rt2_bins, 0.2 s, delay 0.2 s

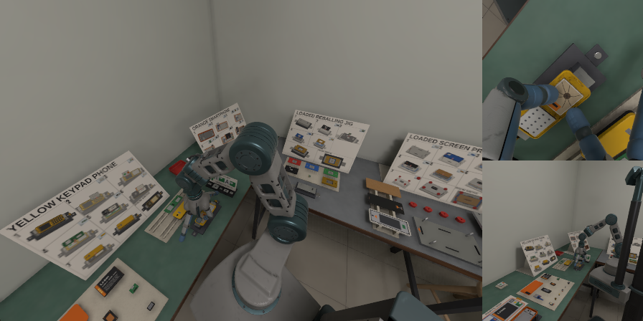R 399 15 878, 0 0 -100, 92 39 0, 20, tips 0 -20 158, 124 0 138, 0 19 157, -124 0 138. Base. Camera 4 110 1556, 56 -47 -68, -64 -77 0

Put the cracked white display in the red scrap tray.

0 128 128 126 128 128 128 228 128 130 128 128 128 128 128 126 127 128 128 128 128 128 128
